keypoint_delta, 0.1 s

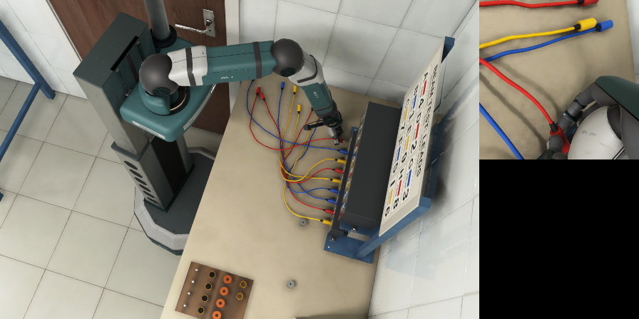R 367 1568 712, 35 75 -57, 24 51 82, 2, tips 19 34 106, 18 58 108, 6 45 62. Base. Camera 2420, 0 93 38, 100 1 0

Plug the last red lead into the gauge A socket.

R502499500498503503496499496t499506497i502491494m500500500 B500500500
